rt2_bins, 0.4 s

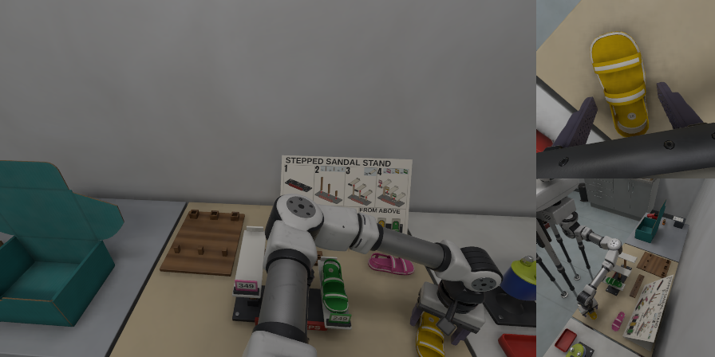R 572 -390 32, -1 0 -100, 49 87 -1, 76. Base. Camera 259 1 671, 83 1 -56, 2 -100 0

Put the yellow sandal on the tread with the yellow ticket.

0 129 127 116 128 128 128 79 128 128 128
